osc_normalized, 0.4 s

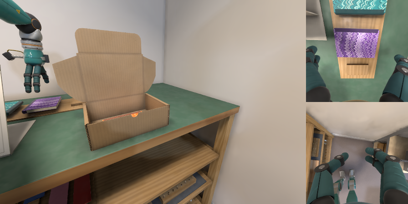R 489 -158 973, 39 -14 -91, -7 -99 13, 40, tips 0 -30 146, 12 28 146, -12 28 147. L 176 755 950, -9 3 -100, 28 96 0, 126, tips 0 95 132, 12 -94 134, -12 -94 134. Base. Head 46 20. Camera 173 67 1066, 65 67 -35, 72 -70 0

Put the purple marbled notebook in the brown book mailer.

[0.000, 0.000, 0.000, 0.000, 0.000, 0.000, 0.36, 0.000, 0.000, 0.000, 0.000, 0.000, 0.000, 0.000, 0.000, 0.000, -0.007, -0.011, -0.352, 0.000, 0.001, 0.030, -1.00, 0.000, 0.000, 0.000, 0.000, 0.000, 0.000, 0.000, 0.000, 0.000, 0.000, 0.000, 0.000, 0.000, 0.000]
